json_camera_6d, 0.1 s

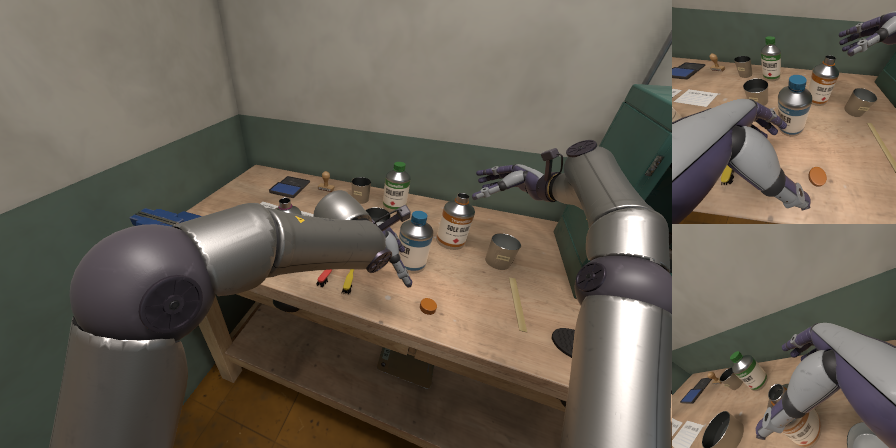R 384 -103 787, -77 18 61, 46 -50 73, 106, tips 17 -13 136, 28 115 137, 6 115 138, -18 116 134. L 146 89 661, 57 73 38, 0 46 -89, 102, tips 16 8 136, 28 -110 138, 6 -111 138, -17 -111 134. Camera 580, 0 -81 -59
{"right": {"position": [0.384, -0.103, 0.787], "rotation": [-0.435, -0.846, -0.308, 0.463, -0.504, 0.729], "gripper": 0.106, "thumb": [0.017, -0.013, 0.136], "index": [0.028, 0.115, 0.137], "middle": [0.006, 0.115, 0.138], "ring": [-0.018, 0.116, 0.134]}, "left": {"position": [0.146, 0.089, 0.661], "rotation": [0.825, -0.502, -0.258, 0.001, 0.459, -0.888], "gripper": 0.102, "thumb": [0.016, 0.008, 0.136], "index": [0.028, -0.110, 0.138], "middle": [0.006, -0.111, 0.138], "ring": [-0.017, -0.111, 0.134]}}

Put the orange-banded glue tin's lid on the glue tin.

{"right": {"position": [0.385, -0.103, 0.787], "rotation": [-0.435, -0.846, -0.308, 0.463, -0.504, 0.729], "gripper": 0.106, "thumb": [0.017, -0.012, 0.136], "index": [0.029, 0.115, 0.137], "middle": [0.005, 0.115, 0.138], "ring": [-0.017, 0.116, 0.134]}, "left": {"position": [0.165, 0.103, 0.657], "rotation": [0.905, -0.372, -0.207, -0.011, 0.466, -0.885], "gripper": 0.103, "thumb": [0.016, 0.008, 0.136], "index": [0.028, -0.110, 0.138], "middle": [0.005, -0.111, 0.138], "ring": [-0.017, -0.111, 0.134]}}
